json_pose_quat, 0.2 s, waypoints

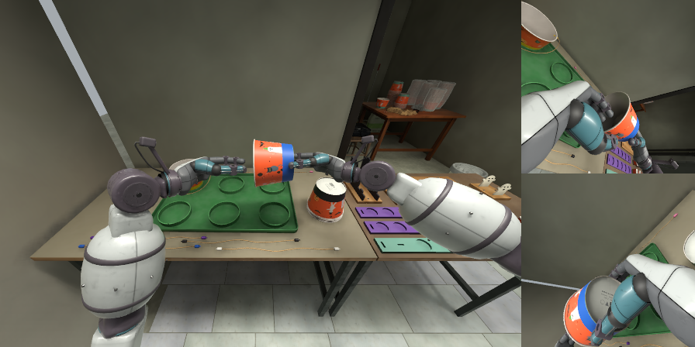R 730 -101 1109, -1 100 -1, 93 0 -37, 112, tips 21 -9 153, 30 124 155, 6 124 155. L 645 64 1140, 14 -99 -6, -92 -15 37, 40, tips 21 -28 153, 33 -88 155, 9 -88 154. Base. Head 0 35. Camera 223 0 1413, 82 0 -57, 0 -100 0
{"right": {"position": [0.730, -0.101, 1.109], "rotation": [0.584, -0.587, -0.400, -0.394], "gripper": 0.112, "thumb": [0.021, -0.009, 0.153], "index": [0.030, 0.124, 0.155], "middle": [0.006, 0.124, 0.155]}, "left": {"position": [0.645, 0.064, 1.140], "rotation": [0.541, 0.630, -0.365, 0.421], "gripper": 0.040, "thumb": [0.021, -0.028, 0.153], "index": [0.033, -0.088, 0.155], "middle": [0.009, -0.088, 0.154]}, "base": [0.000, 0.000, 0.000], "head": [0.002, 0.610]}

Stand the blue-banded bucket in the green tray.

{"right": {"rotation": [0.584, -0.587, -0.401, -0.392], "gripper": 0.097, "thumb": [0.021, -0.001, 0.155], "index": [0.029, 0.118, 0.156], "middle": [0.006, 0.122, 0.155]}, "left": {"position": [0.650, 0.049, 1.135], "rotation": [0.538, 0.633, -0.365, 0.421], "gripper": 0.029, "thumb": [0.021, -0.034, 0.153], "index": [0.033, -0.081, 0.155], "middle": [0.009, -0.083, 0.154]}, "base": [0.000, 0.000, 0.001]}
